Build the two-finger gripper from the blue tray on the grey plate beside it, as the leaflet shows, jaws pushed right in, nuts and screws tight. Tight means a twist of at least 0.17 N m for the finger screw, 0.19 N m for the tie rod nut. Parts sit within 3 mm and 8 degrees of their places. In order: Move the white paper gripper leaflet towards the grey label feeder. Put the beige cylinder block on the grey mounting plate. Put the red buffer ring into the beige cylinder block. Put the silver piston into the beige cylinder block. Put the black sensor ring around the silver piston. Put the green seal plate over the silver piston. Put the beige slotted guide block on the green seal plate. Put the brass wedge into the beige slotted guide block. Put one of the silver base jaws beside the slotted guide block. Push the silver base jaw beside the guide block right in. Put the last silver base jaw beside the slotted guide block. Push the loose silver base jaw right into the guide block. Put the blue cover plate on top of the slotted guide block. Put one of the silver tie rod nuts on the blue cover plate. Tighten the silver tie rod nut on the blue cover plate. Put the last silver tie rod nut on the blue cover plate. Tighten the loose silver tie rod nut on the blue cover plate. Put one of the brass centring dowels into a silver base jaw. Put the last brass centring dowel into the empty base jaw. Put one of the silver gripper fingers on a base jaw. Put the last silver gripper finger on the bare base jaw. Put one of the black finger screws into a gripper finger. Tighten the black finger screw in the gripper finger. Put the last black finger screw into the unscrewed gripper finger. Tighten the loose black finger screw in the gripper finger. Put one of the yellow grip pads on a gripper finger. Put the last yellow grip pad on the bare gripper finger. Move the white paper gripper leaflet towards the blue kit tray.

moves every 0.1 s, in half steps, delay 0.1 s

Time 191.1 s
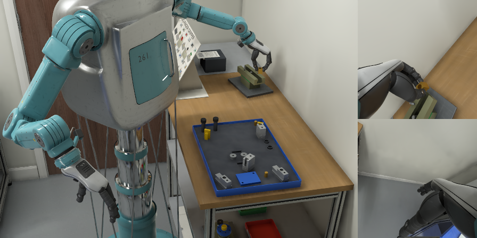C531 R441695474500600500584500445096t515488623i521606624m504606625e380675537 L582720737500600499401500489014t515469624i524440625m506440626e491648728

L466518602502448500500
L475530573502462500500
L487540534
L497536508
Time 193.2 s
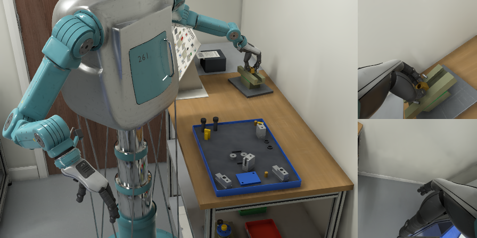C531 R441695474500600500584500445096t515488623i521606624m504606625e380675537 L578731753501600503407502463014t515469624i524440625m506440626e491655725

L498492500
hold
L500498500
hold
hold
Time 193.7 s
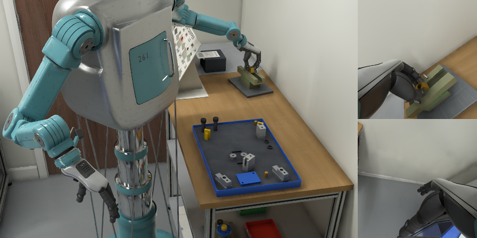C531 R441695474500600500584500445096t515488623i521606624m504606625e380675537 L578730753501600503407502463014t515469624i524440625m506440626e490655725

L500500500503500494500
L498500500506500489500
L498504500505500491500
L500508500
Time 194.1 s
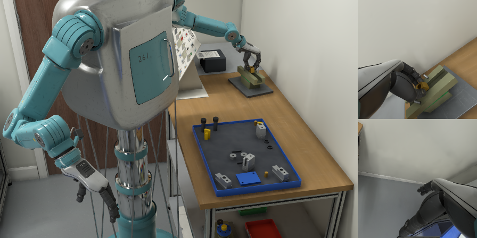C531 R441695474500600500584500445096t515488623i521606624m504606625e380675537 L578730753506600506407508464014t515469624i524440625m506440626e488657724

L502510500
L500508500
L500504500
hold
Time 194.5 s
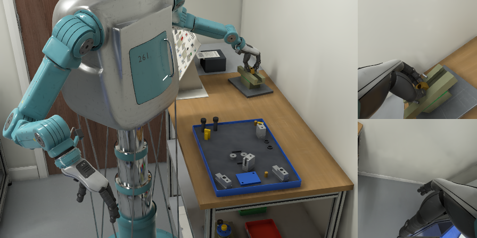C531 R441695474500600500584500445096t515488623i521606624m504606625e380675537 L578732753507600506407508464014t515469624i524440625m506440626e488658723

L500502500
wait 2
Lt500495499i500503500m500503499
Lt500501500i500501500m500501500
Li500499500m500499500
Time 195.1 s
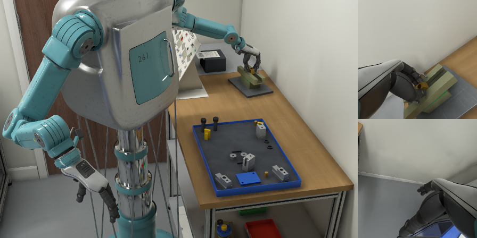C531 R441695474500600500584500445096t515488623i521606624m504606625e380675537 L578732753507600506407508464015t515469624i524439626m506439626e488658723

Lt500502500i500498500m500498500
Lt500502500i500497500m500498500
Lt500504500i500497499m500497499
Lt500509500i500494499m500493499
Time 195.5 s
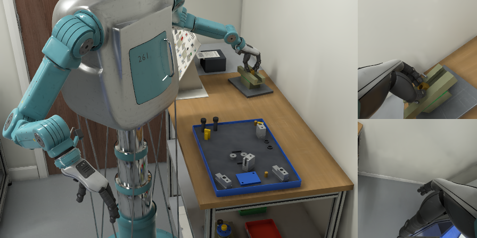C531 R441695474500600500584500445096t515488623i521606624m504606625e380675537 L578732753507600506407508464019t515470624i524436626m507437626e488658723

Lt500510501i500494500
Lt500509500
Lt500507500
hold
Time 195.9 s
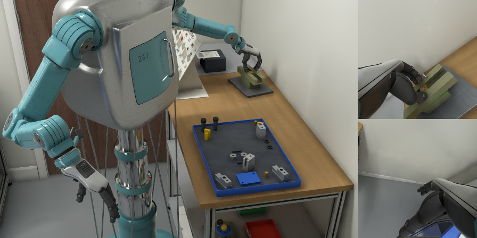C531 R441695474500600500584500445096t515488623i521606624m504606625e380675537 L578732753507600506407508464033t515478624i524431625m507430625e488658723

Lt500504501
L498488498t500503501
L499462496t500502501
L501452470t500497500
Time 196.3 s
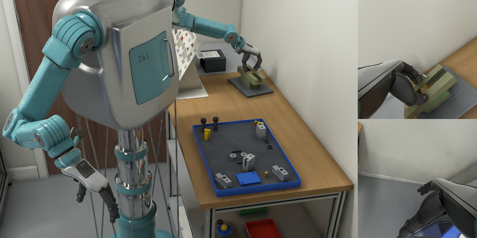C531 R441695474500600500584500445096t515488623i521606624m504606625e380675537 L578728752507600506407508464036t515482625i524430625m507430625e487657724

L501462423t500495500
L503476389498500502500t500495500
L503482373e482536473
L501490371
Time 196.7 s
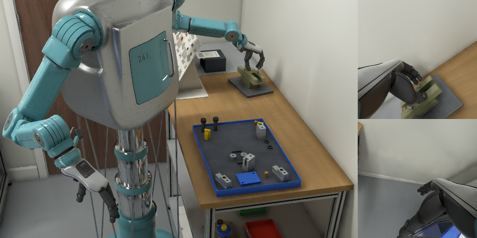C531 R441695474500600500584500445096t515488623i521606624m504606625e380675537 L578722736506600505407508463032t515477625i524430625m507430625e482660721

L502494369498500502500
L502494369
L504496369498500502500
L504498369
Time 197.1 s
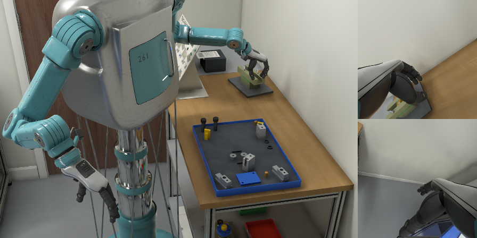C531 R441695474500600500584500445096t515488623i521606624m504606625e380675537 L579721704505600504407507463031t515476625i524430625m507430625e482672711

L502498369498500502500e530540450
L502500369497500504500e535538445
L502504369e538538435
L502504369e537538427
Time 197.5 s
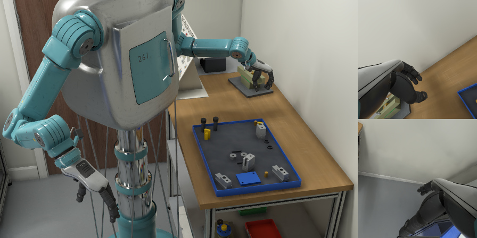C531 R441695474500600500584500445096t515488623i521606624m504606625e380675537 L579721677504600503407505463031t515476625i524430625m507430625e489680699

L501506371500500502500e536536421
L501508371498498502500e537532415
L502510369498498502500
L502510369
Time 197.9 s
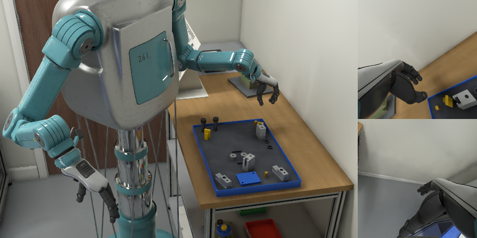C531 R441695474500600500584500445096t515488623i521606624m504606625e380675537 L579722652503600503408504462031t515476625i524430625m507430625e495686686

L502512369498500502500e539510415
L502514369e551498429
L501516371498500502500e560490434
L501516371e566482435
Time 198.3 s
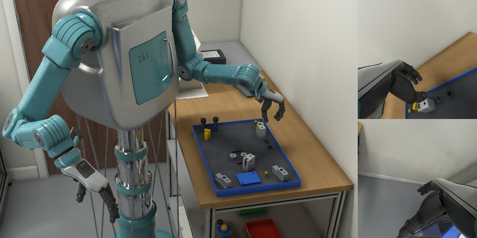C531 R441695474500600500584500445096t515488623i521606624m504606625e380675537 L580725621502600502408503461031t515476625i524430625m507430625e507688664

L501518371498498502500e573472432
L503520373498498502500e561468418
L503522375498498502500e538468398
L501522375
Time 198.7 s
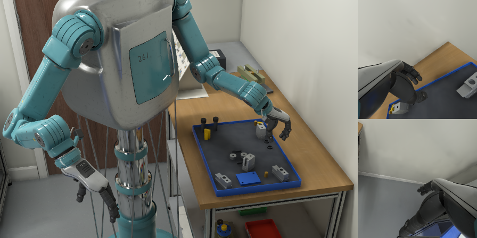C531 R441695474500600500584500445096t515488623i521606624m504606625e380675537 L581729594501600502409501460031t515476625i524430625m507430625e519681646

L500522379498500502500
L498524403498500502500e516450405
L499528439e519458442
L500524474e514474472
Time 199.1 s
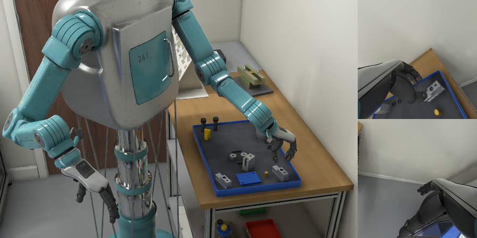C531 R441696474500600500584500445096t515488623i521606624m504606625e380675537 L581735574500600501409501459031t515476625i524430625m507430625e522672626

L501512492e507488491
L500504498e504496499
L500502500
hold
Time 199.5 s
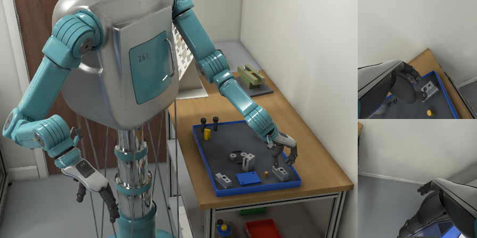C531 R441695474500600500584500445096t515488623i521606624m504606625e380675537 L581736572500600500409500459031t515476625i524430625m507430625e523670625

hold
L498520500500498500500
L498538500e505486482
L498540500498498500500e507482481
L502530502e507484481
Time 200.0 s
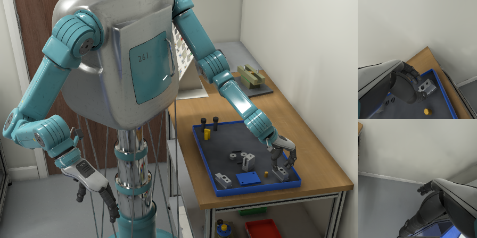C531 R441696474500600500584500445096t515488623i521606624m504606625e380675537 L580741572500600500409500458031t515476625i524430625m507430625e524667622

L500518500e504488484
L500508500e505494493
Le505498497
hold
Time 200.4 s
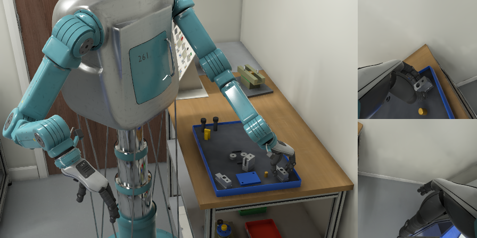C531 R441695474500600500584500445096t515488623i521606624m504606625e380675537 L581745572500600500409500458031t515476625i524430625m507430625e525665620

hold
Lt500497500i500503500m500503500
Lt500495500i500505500m500505500
L500500500t500495500i500506500m500505500
Lt500495500i500506500m500505500
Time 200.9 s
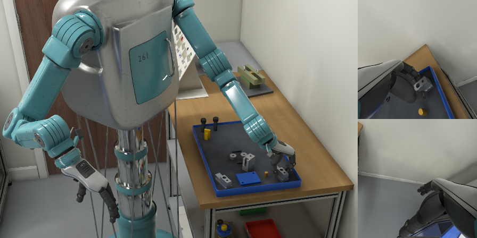C531 R441695474500600500584500445096t515488623i521606624m504606625e380675537 L581745572500600500409500458024t515473625i524434626m507434625e525665620

Lt500495500i500506500m500505500
Lt500495500i500506500m500505500
Lt500499500i499502500m500501500
Lt500493498i499504499m500502499
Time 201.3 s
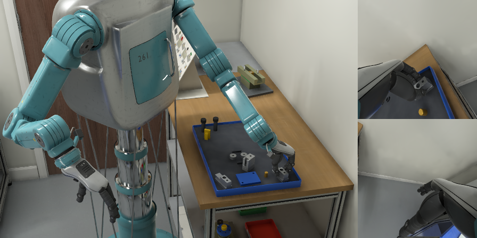C531 R441695474500600500584500445096t515488623i521606624m504606625e380675537 L581745572500600500409500458016t515469625i524439626m507438626e525666620

Lt501487495i498506497m499505497
Lt502484494i499508496m499507496
L500496500
L502478500t502484495i499509497m500507497
L502458500i498509498
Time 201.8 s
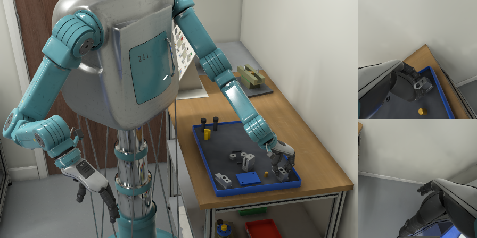C531 R441695474500600500584500445096t515488623i521606624m504606625e380675537 L581743572500600500409500458014t515468624i524439625m506439625e525666622

L500450500e524506532
L498454500e523502524
L500470500
hold
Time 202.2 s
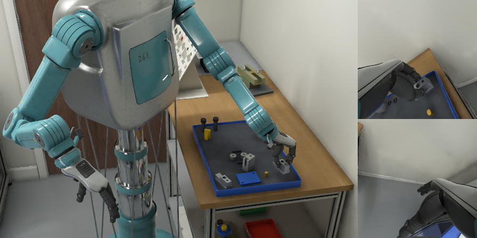C531 R441695474500600500584500445096t515488623i521606624m504606625e380675537 L580735572500600499409500458014t515467624i524439626m507439625e529667627

hold
hold
hold
L500498498e487508492
Le477512489
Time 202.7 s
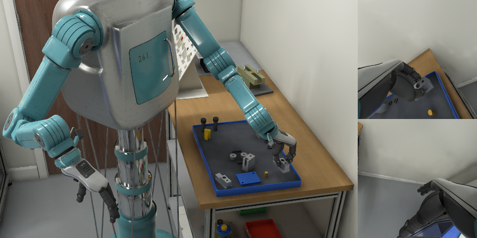C531 R441695474500600500584500445096t515488623i521606624m504606625e380675537 L581734572500600500409500458014t515467624i524439626m507439625e528668627

Le475512490
Le479510491
hold
hold
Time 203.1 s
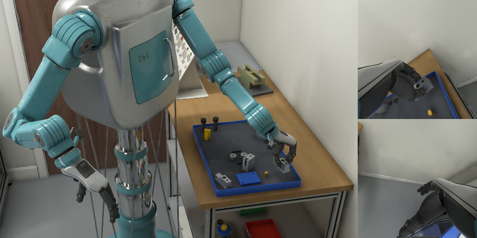C531 R441695474500600500584500445096t515488623i521606624m504606625e380675537 L581735572500600499409500458014t515467624i524439626m507439625e524670625

hold
L506486517
L515476537
L528480571
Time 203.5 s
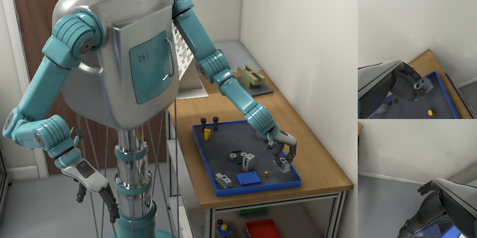C531 R441696474500600500584500445096t515488623i521606624m504606625e380675537 L581733574500600500409500458014t515467624i524439626m507439625e524672630

L540490597
L545496616
L543494620502502500500
L538496621
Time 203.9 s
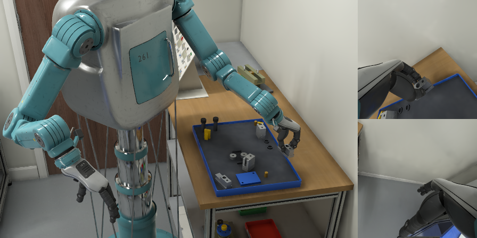C531 R441695474500600500584500445096t515488623i521606624m504606625e380675537 L589731595500600500409500458014t515467624i524439626m507439625e527677650

L534496622e510502607
L532496624500502500500
L528496626
L521498627
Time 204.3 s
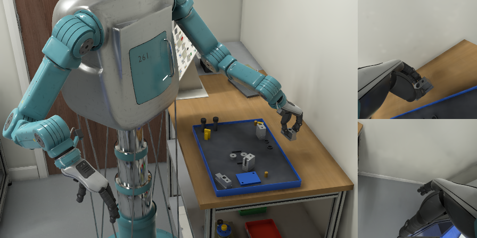C531 R441696474500600500584500445096t515488623i521606624m504606625e380675537 L596730618500600500409500459014t515467624i524439626m507439625e528677667

L517498626t501485496m499507498
L513498625e487470597
L509498627e485462597
L505498628500502500500
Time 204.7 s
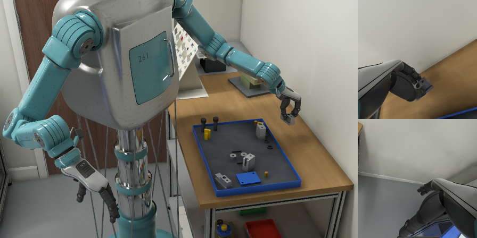C531 R441695474500600500584500445096t515488623i521606624m504606625e380675537 L600730648500600500408500460014t515468624i524439626m506439625e525671693

L501498630
L495498629
L491500628
L487500627502502500500
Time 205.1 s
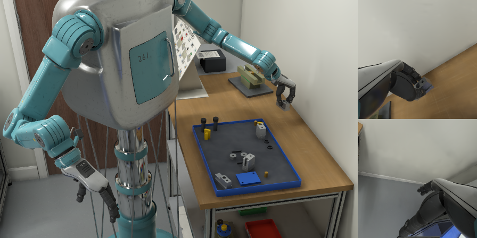C531 R441695474500600500584500445096t515488623i521606624m504606625e380675537 L599731675500600500408500461014t515468624i524439626m506439626e519661711

L483500627
L477500626e475432559
L473502623500500500500e478434549
L472502617
